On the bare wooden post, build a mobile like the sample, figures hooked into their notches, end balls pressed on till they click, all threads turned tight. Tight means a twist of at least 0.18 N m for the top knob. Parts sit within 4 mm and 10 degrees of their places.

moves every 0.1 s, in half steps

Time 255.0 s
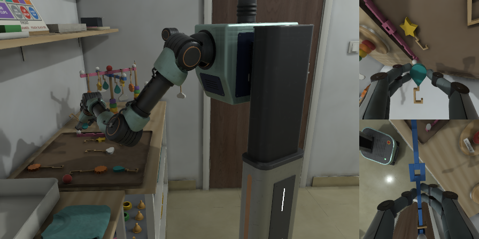C519 R487572632499600499419499559001t500490645i512508647m488509646e544539581 L382614567458568560447535423028t500523645i512478647m488477647e453583467

hold
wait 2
L504496501
hold
hold
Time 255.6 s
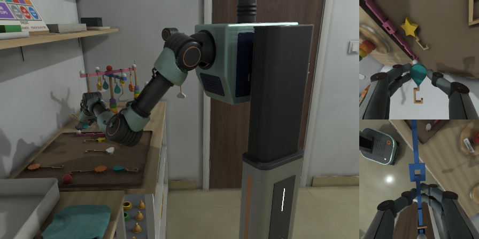C519 R487572632499600499419499559001t500490645i512508647m488509646e544539581 L382614567458568560447535423028t500523645i512478647m488477647e453583467

hold
R505494498 L503494499
R505486498e499482502 L503486499e500490506
R503474499e499468502 L503474499e500476506
R503462499t500524487e499456502 L503462499e500464506
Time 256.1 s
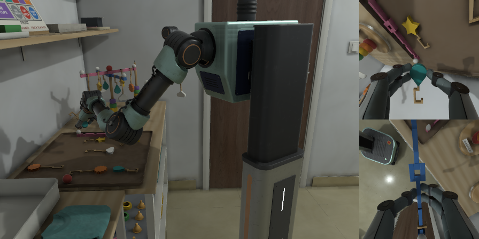C519 R486569632499600499419499559001t500490645i512508647m488509646e544536581 L382611567458568560447535423028t500523645i512478647m488477647e453581467

R505456498e501452503 L503454497e501460504
R505444498e501446504 L503442497e497454503
R505446498e501448504 L503446499e496456505
R505450498e501448504 L503450499e500458506
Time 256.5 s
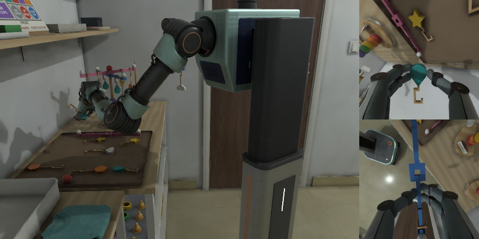C519 R487559632499600499419499559001t500490645i512508647m488509646e543527581 L382601567458568560447535423028t500523645i512478647m488477647e452571467

R505456498e501452503 L503456499e500458506
R504458499e501452503 L503456499e500460506
R504458499e501452503 L503456499e502460507
R505458498e499454502 L504458499e502460507
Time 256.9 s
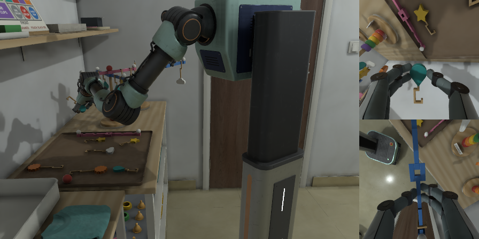C519 R487550632499600499419499559001t500490645i512508647m488509646e543518581 L382592567458568560447535423028t500523645i512478647m488477647e452562467

R505456498e499452502 L504458499e502458507
R503454497e499448502 L503452499e500456506
R503454497e499450502 L503454497e501456504
R505456498e499452502 L503454497e501458504
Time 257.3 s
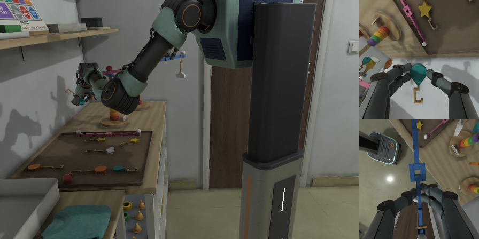C519 R486541632499600499419499559001t500490645i512508647m488509646e543508581 L382582567458568560447535423028t500523645i512478647m488477647e452553467

R505456498e501452503 L503454499e500458506
R504456499e501450503 L503452499e500458506
R504456499e501452503 L504456499e502460507
R505462498e501456503 L504462499e504462508
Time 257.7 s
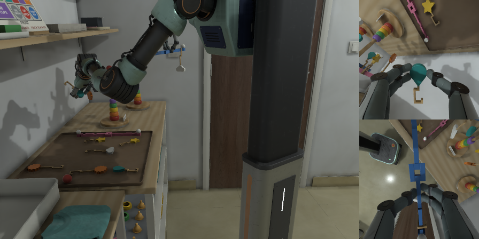C519 R486532632499600499419499559001t500490645i512508647m488509646e543499581 L382573567458568560447535423028t500523645i512478647m488477647e452544466

R505472498e500464500 L503472499e504466508
R505486498 L503486499
hold
hold
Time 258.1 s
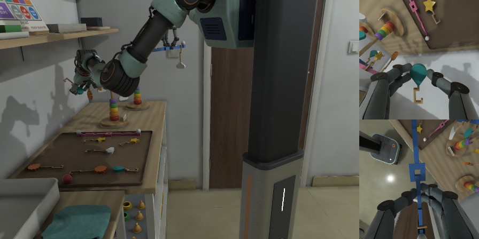C519 R487529632499600499419499559001t500490645i512508647m488509646e544496581 L382571567458568560447535423028t500523645i512478647m488477647e453540467

hold
hold
L512496502503494491500
L523498508507488479500
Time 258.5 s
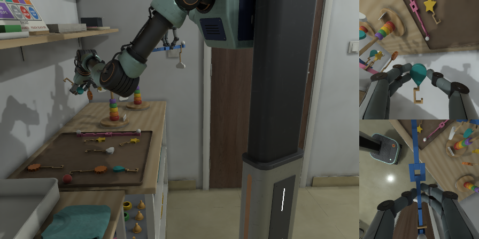C519 R486528632499600499419499559001t500490645i512508647m488509646e544495581 L383571568459568560449537422028t500523645i512478647m488477647e453540467

R506498500 L538502520514476460500
R508498503 L551506529519466445500
R508498507 L564510535519458433500
R509498510 L570510537519456428500
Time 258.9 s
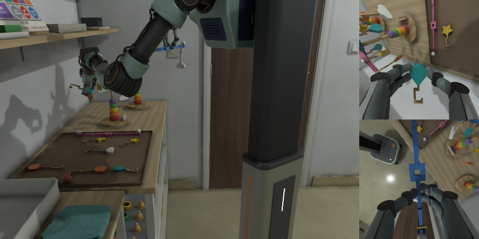C519 R487529633499600499419499559001t500490645i512508647m488509646e544495582 L393573573471574561486559421028t500523645i512478647m488477647e455541473

R511498512500502500500 L575510539516456425500
R512498513499504502500 L578510538514456422500
R514496514499504502500 L579508536510456423500
R515496512 L580506537507456424500
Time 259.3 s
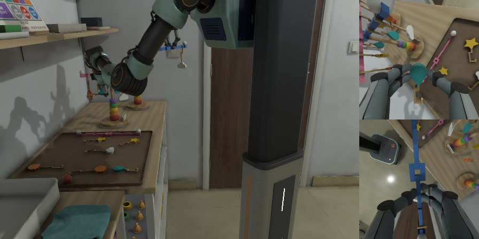C519 R488529636498600499420499560001t500490645i512508647m488509646e545494584 L409575582494577563546558433028t500523645i512478647m488477647e458543480

R513496511500502500500 L582506539503456425500
R512498508500504500500 L584504540502456422500
R511498506 L584502540497458423500
R509498503 L584502538494460421500
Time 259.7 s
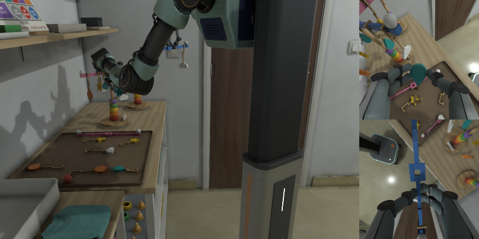C519 R490529638498600499421500562001t500490645i512508647m488509646e546492585 L427577591517573566588520456028t500523645i512478647m488477647e463545487

L582498539492462421500
L582496539489462422500
L582492539485464421500
L580490539483466422500
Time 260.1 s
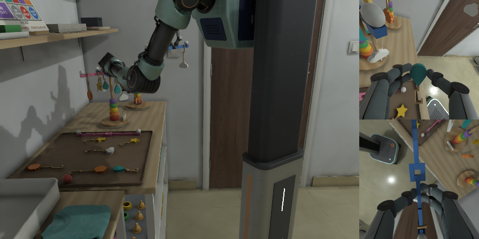C519 R490529639498600499421499562001t500490645i512508647m488509646e546492585 L445577600539562568591462483028t500523645i512478647m488477647e468546494

L577488540480466423500
L575488539478468423500
L575484541475470421500
L572482542473472421500
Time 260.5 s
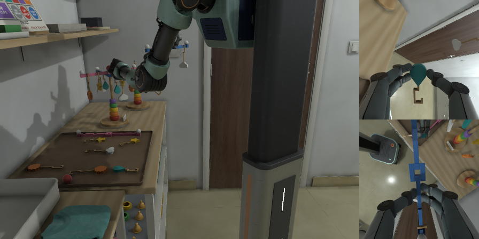C519 R490529639498600499421499562001t500490645i512508647m488509646e546492585 L461574609554546571555418511028t500523645i512478647m488477647e474546501

L568480541470474422500
L568480541466476420500
R505498498499502502500 L566478542466478422500
L563476543466480422500
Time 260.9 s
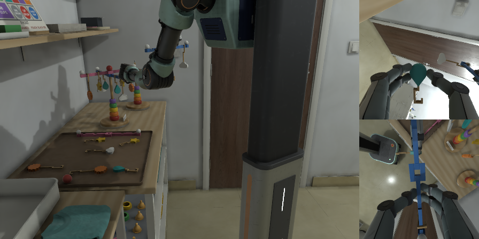C519 R490529639498600499422499562001t500490645i512508647m488509646e546493585 L475570619563528573498407538028t500523645i512478647m488477647e480545508

R505498498500500500500 L561474543464482422500
L561474545460484420500
L558472546459486424500
L556472545459488424500
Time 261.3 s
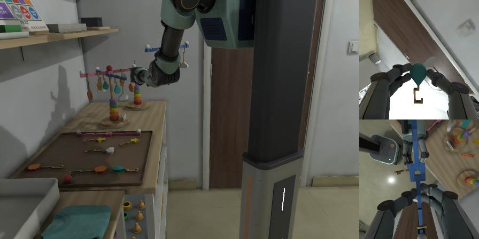C519 R491529639498600499422499562001t500490645i512508647m488509646e546492585 L488564629565511575445439557028t500523645i512478647m488477647e486542515

L552472544460490427500
L547472540462494434500
L538478530471496450500
L524486517481498470500
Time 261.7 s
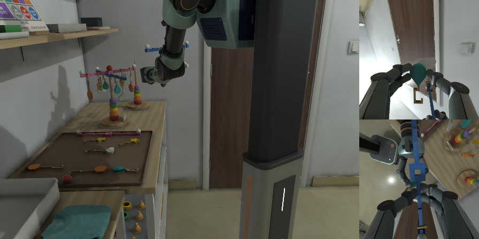C519 R491529639498600499422499562001t500490645i512508647m488509646e546492585 L497559638564500577424487563028t500523645i512478647m488477647e490539521

L511492504490500486500
R502496494
hold
hold
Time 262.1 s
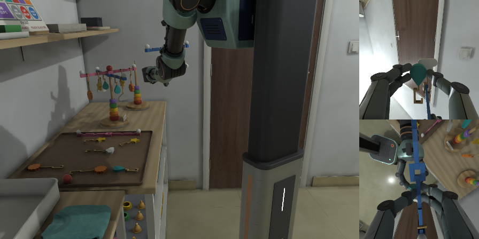C519 R490529639498600499422499562001t500490645i512508647m488509646e546492585 L499558639564499577423495564028t500523645i512478647m488477647e491538522

hold
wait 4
R503500497 L501498496
R503504497
R503512497 L501498496
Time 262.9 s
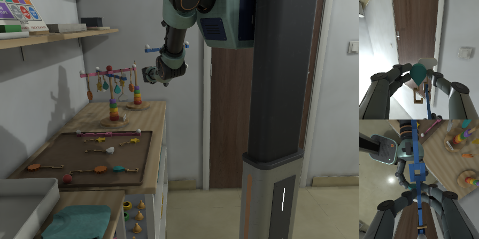C519 R490530639498600499422499562001t500490645i512508647m488509646e546492585 L498558639564499577423495564028t500523645i512478647m488477647e491538522

R504520495499500502500 L501498498
R504524495 L501498498501498498500
R503528497
R503528497 L501498496500500500500
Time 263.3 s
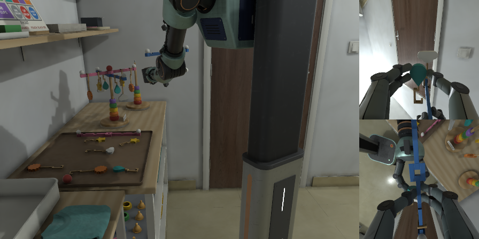C519 R490536639497600498422499562001t500490645i512508647m488509646e547496585 L498559639563499578422495563028t500523645i512478647m488477647e491539522

R504530495
R504524495
R506518494 L501496498
R509508493 L497496501
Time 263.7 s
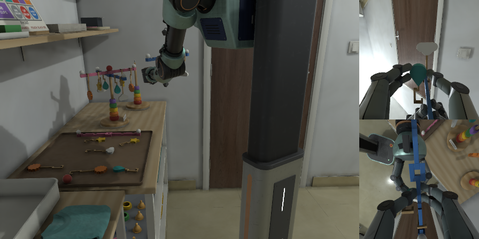C519 R491541639497600498422499562001t500490645i512508647m488509646e547499584 L498559639563499577423495563028t500523645i512478647m488477647e490538522

R510500491 L495496502
R510498491 L493496502
R510498491 L496498501
R509496493 L496498501
